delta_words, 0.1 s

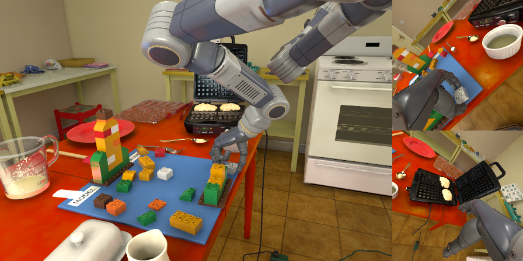R 356 175 1102, 0 100 0, -78 0 62, 96, tips 15 -12 123, 21 106 124, 4 106 125, -13 107 122, -28 104 102. L 89 386 725, 0 100 0, 85 0 -52, 43, tips 15 -18 124, 23 -76 125, 7 -76 125, -10 -40 66, -21 -39 59. Base. Camera 414, -1 35 94, 100 2 0

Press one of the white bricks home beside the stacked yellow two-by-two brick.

R right 0t500500500 L down 2t500500500i499500500m500500500r500500500l500500500
